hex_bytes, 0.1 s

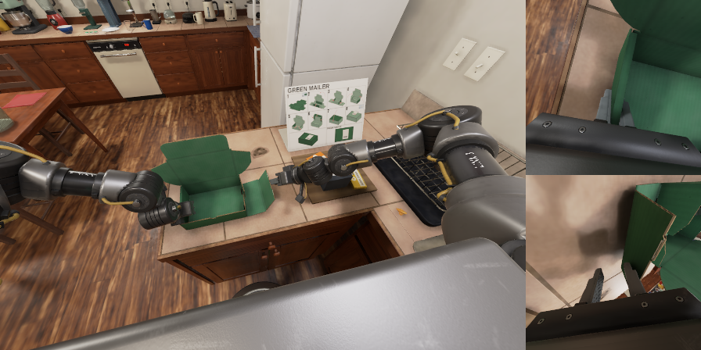R 41 585 418, -65 71 28, -74 -50 -46, 37. L -298 617 309, -8 87 48, 97 -3 23, 9. Head -12 52. Camera 644, 0 79 62, 100 0 0

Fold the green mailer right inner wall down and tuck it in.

7C38A47FE8417FB7F993C8038097FF8267F481DFFF800800
